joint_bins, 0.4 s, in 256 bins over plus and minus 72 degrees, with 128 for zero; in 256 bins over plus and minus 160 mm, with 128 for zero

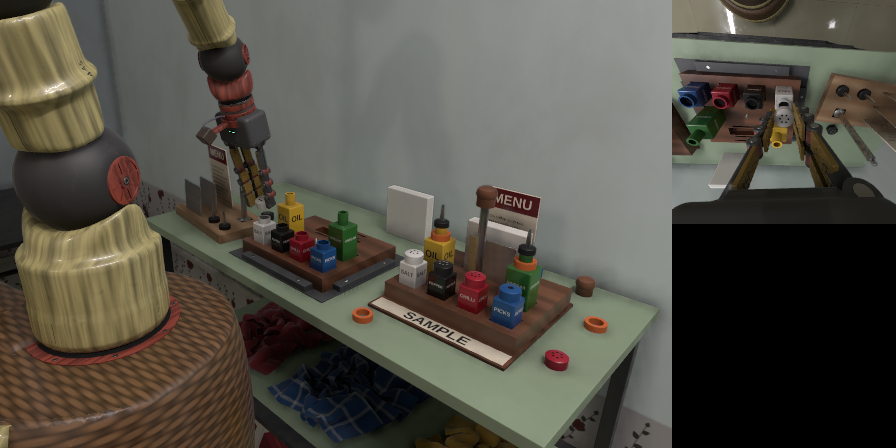R joints -18 -16 43 112 -13 27 35, 462 108 130, 25 -3 -97, 12 99 0, 30. Torso joints 213. Base. Camera -282 -547 460, 78 50 -37, 54 -84 1

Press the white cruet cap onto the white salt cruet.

128 129 130 128 126 126 131 40 128 128 128 128
